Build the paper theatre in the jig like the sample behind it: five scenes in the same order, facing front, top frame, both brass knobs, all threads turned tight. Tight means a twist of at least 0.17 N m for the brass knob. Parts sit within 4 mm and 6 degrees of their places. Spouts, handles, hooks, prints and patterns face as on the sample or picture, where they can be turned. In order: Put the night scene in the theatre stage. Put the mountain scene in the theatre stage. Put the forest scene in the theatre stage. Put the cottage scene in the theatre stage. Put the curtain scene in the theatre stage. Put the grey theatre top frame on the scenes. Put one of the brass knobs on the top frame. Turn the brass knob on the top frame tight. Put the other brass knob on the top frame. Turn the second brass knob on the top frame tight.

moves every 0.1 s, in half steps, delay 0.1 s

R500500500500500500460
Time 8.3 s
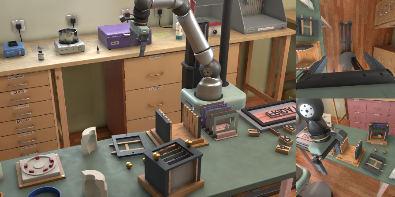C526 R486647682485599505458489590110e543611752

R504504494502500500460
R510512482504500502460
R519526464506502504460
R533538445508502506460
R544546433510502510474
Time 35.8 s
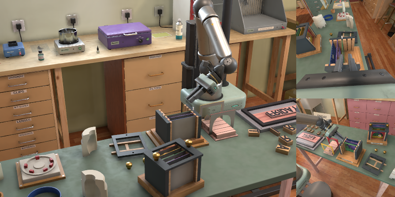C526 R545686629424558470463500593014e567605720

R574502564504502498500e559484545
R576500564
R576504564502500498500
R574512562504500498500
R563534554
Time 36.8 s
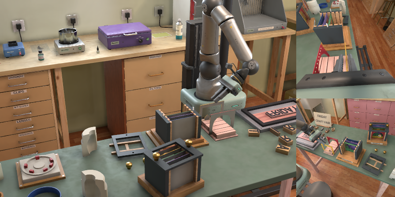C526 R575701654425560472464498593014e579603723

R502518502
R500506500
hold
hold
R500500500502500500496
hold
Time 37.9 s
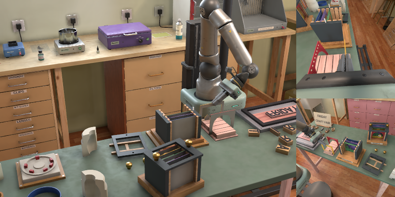C526 R576704655425561473464497593001e575605717

R498446500
R494428498
R492414498498500500506
R490406496
R488402494498500502500
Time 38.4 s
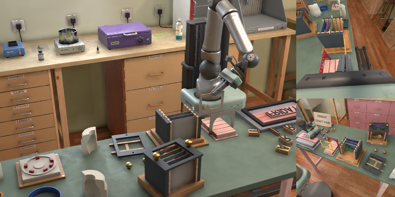C526 R574688654425561473464498593001e591601739

R478406487
R459422473498500502500
R441442461
R427468450498500504500
R421488446
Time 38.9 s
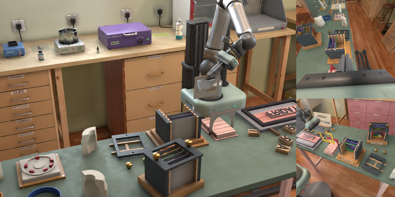C526 R565666648425560472464499593002e601602750

R421500444498500502500
R421500444
R421500442498498502500
R421502444
R433508452498500502500
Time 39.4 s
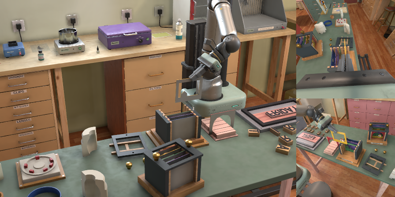C526 R543664633424558471464499593002e585601736

R447516463e445510461
R469524479
R486526492498500500500
R500516498
hold
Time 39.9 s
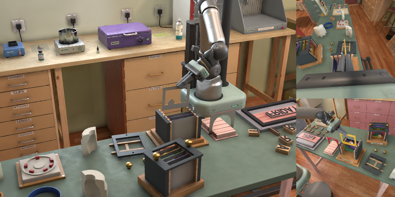C526 R531669625423557470464500593002e573603727

R500502500
hold
R500502500
R504508502
R506516502
R502514500502500498500
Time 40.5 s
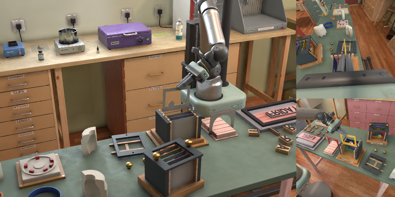C526 R531670625423557470464500593002e573603726

R496510498504498496500
R496504498502500496500
hold
hold
hold
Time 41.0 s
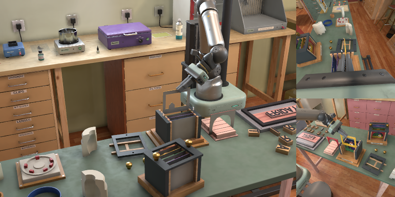C526 R531673625425559471464500593002e571604725

R498516500500500498500
R498534500
R498560498502498498500
R500582498502498498500
R498590500e459520457
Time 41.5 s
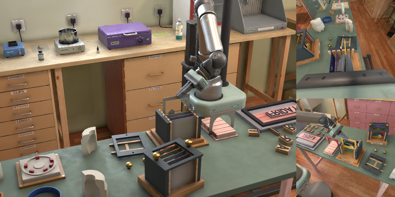C526 R531683624426560471463500593002e569605722

R500582500e459522459
R500558500
R502532500
hold
hold
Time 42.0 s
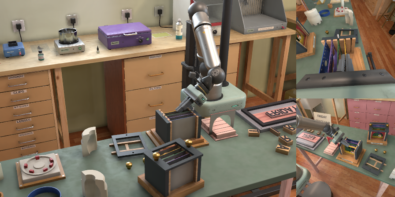C526 R531699624426561471463500593002e561609713

R500500500
hold
R500500500500500500512
hold
hold
hold
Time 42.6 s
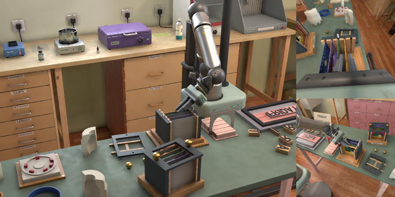C526 R531699625426561471463500593014e561609713

R500498500
R500484500
R502468500
R514450504
R532440505
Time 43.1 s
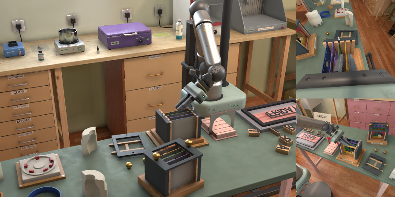C526 R531694625426561471463500593014e562608715

R562456508500500502500
R584482512
R594496514502500502500e516500492
R596498514502500502500
R596500514502502502500
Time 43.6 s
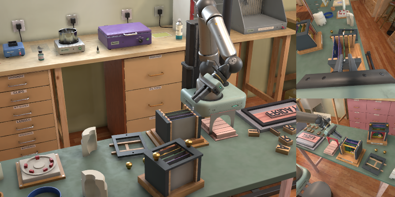C526 R551686628425560471463498593014e571605719

R596502514502502502500
R594504514502500502500
R592512514502500502500
R580536512502500502500e504524440
R560558508502500502500e500532430
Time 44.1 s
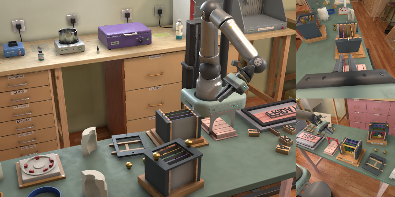C526 R578688631424559473464496593014e575607711

R534564503e500532438
R514560502e499526452
R502548500500500500500e497520464
R500534500
R500518500
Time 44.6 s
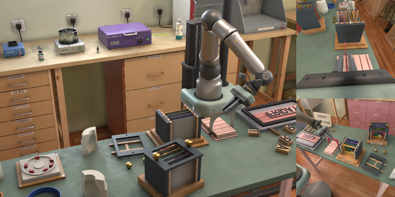C526 R584703632423558473464495593014e575615696

hold
hold
R500500500500500500496
hold
R500500500500500500497
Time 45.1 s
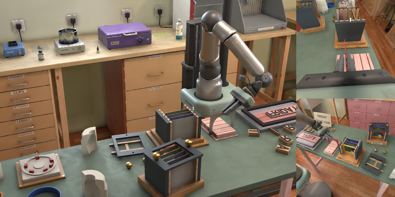C526 R584705632423558473464495593009e575616694

hold
R500498500500500500497
R500484500
R500466500
R498442498
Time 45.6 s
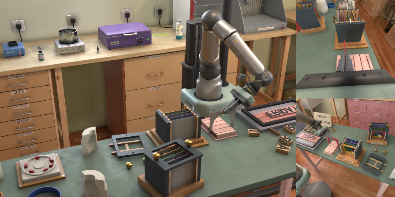C526 R584702632423558473464495593001e575615695

R496426496
R492412496498500500506e503472558
R490404496
R482402496498500502500
R472406497
